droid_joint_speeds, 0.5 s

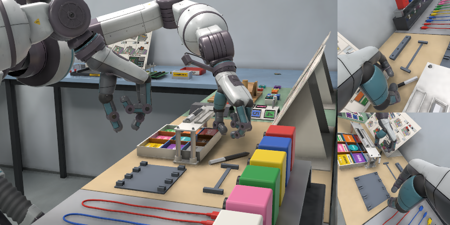R joints 149 76 -99 125 93 -63 16, 630 -275 155, 0 0 -100, 82 57 0, 6, tips 22 39 153, 24 77 154, 9 54 93. L joints -34 145 67 100 91 -41 35, 793 -4 61, -9 -9 -99, -82 58 2, 9, tips 24 -37 133, 27 -79 135, 9 -54 93. Torso joints 292. Base. Camera 1042 -1148 406, -33 91 -23, 94 34 -2

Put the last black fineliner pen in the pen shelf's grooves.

[0.00, 0.01, 0.00, 0.00, 0.00, 0.00, -0.01, 0.95, 0.000, 0.000, 0.000, 0.000, 0.000, 0.000, 0.000, 0.000, 0.000, -0.17, 0.01, 0.08, -0.02, -0.16, -0.01, 0.04, 0.92, 0.000, 0.000, 0.000, 0.000, 0.000, 0.000, 0.000, 0.000, 0.000, 0.000, 0.000, 0.000, 0.000]
